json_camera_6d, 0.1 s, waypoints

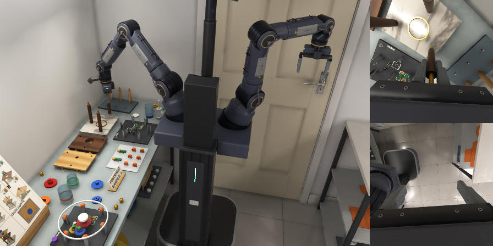R 597 -244 1557, -2 83 56, 97 14 -18, 110. L -462 -138 1993, -2 83 55, -30 -53 79, 19. Base. Camera 1165, 2 -83 -56
{"right": {"position": [0.597, -0.244, 1.557], "rotation": [0.224, -0.539, 0.812, 0.974, 0.139, -0.177], "gripper": 0.110}, "left": {"position": [-0.462, -0.138, 1.993], "rotation": [-0.953, 0.152, -0.262, -0.302, -0.532, 0.791], "gripper": 0.019}, "base": [0.000, 0.000, 0.000]}

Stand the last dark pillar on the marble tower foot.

{"right": {"position": [0.597, -0.245, 1.557], "rotation": [0.224, -0.539, 0.812, 0.974, 0.140, -0.176], "gripper": 0.110}, "left": {"position": [-0.464, -0.124, 2.001], "rotation": [-0.955, 0.150, -0.258, -0.297, -0.535, 0.791], "gripper": 0.000}, "base": [0.000, 0.000, -0.001]}
